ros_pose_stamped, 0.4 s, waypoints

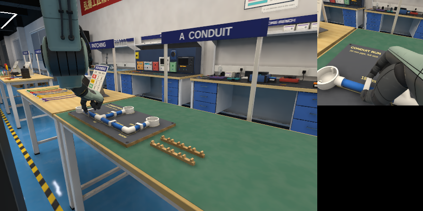R 143 668 58, -14 48 -87, 95 33 3, 18, tips 20 29 148, 20 78 150, 8 54 75, -14 51 67. Camera 90 -350 337, 40 87 -27, 91 -42 -1
pose: {position: {x: 0.1427, y: 0.6675, z: 0.0584}, orientation: {x: -0.558, y: -0.789, z: -0.162, w: 0.200}}
gripper: {position: 0.0182}
thumb: {thumb_x: 0.0195, thumb_y: 0.0290, thumb_z: 0.1485}
index: {index_x: 0.0204, index_y: 0.0784, index_z: 0.1502}
middle: {middle_x: 0.0085, middle_y: 0.0541, middle_z: 0.0752}
ring: {ring_x: -0.0142, ring_y: 0.0508, ring_z: 0.0671}

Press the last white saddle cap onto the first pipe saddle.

pose: {position: {x: 0.1428, y: 0.6673, z: 0.0458}, orientation: {x: -0.559, y: -0.788, z: -0.163, w: 0.199}}
gripper: {position: 0.0032}
thumb: {thumb_x: 0.0215, thumb_y: 0.0496, thumb_z: 0.1437}
index: {index_x: 0.0234, index_y: 0.0594, index_z: 0.1444}
middle: {middle_x: 0.0085, middle_y: 0.0538, middle_z: 0.0759}
ring: {ring_x: -0.0142, ring_y: 0.0509, ring_z: 0.0671}
